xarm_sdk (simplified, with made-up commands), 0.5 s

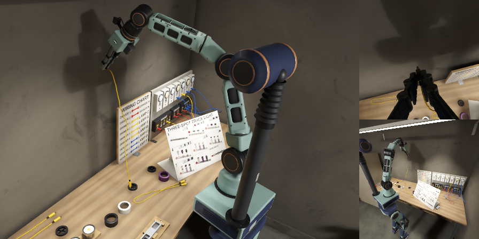R 608 212 648, 61 14 -78, 22 -98 0, 10. Base. Camera -352 870 1036, 55 -68 -48, -74 -67 10
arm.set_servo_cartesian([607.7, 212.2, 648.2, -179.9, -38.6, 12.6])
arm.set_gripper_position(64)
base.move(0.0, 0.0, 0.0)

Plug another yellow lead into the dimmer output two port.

arm.set_gripper_position(0)
base.move(0.1, -0.2, 0.0)
